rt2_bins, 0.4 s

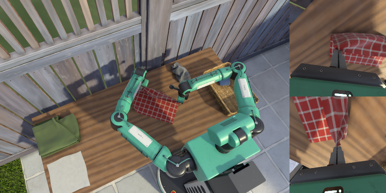R 483 -62 928, -1 1 -100, 72 -69 -1, 1. L 699 164 951, -1 0 -100, -71 -70 0, 2. Base. Camera 34 459 2326, 39 -19 -90, -43 -90 1

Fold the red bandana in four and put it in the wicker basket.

0 114 142 112 128 128 128 249 112 145 108 128 128 128 250 128 128 128
